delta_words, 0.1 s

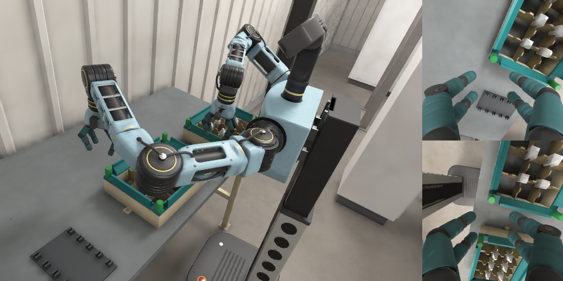R 116 545 827, -3 100 1, -96 -3 29, 49, tips 19 -32 131, 19 33 131, -19 33 131, -19 -33 131. L -237 544 666, 0 100 0, 99 0 -16, 49, tips 18 33 131, 19 -32 131, -19 -32 131, -19 32 131. Base. Camera 760, 10 57 81, 99 -17 0

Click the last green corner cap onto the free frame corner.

done
